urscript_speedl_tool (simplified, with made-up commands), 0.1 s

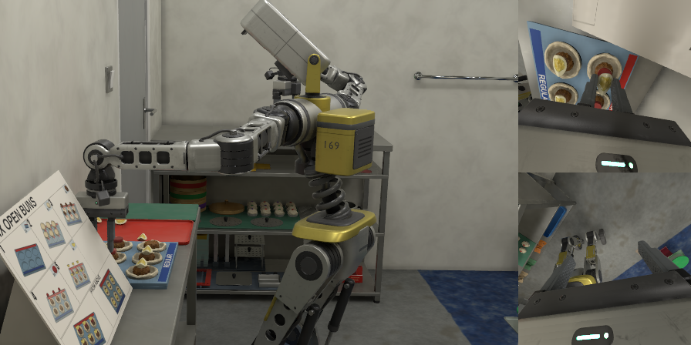R 98 294 2269, 0 100 0, 52 0 85, 110. L -337 490 1441, 0 100 0, -100 0 -4, 24. Camera 1429, 1 21 98, 100 -3 0

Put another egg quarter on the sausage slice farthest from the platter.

right: speedl(in_tool([0.000, 0.000, 0.000, 0.00, 0.00, 0.00]), a=5)
right: rq_move(0)
left: speedl(in_tool([-0.006, 0.000, 0.072, 0.00, 0.00, 0.00]), a=5)
left: rq_move(208)
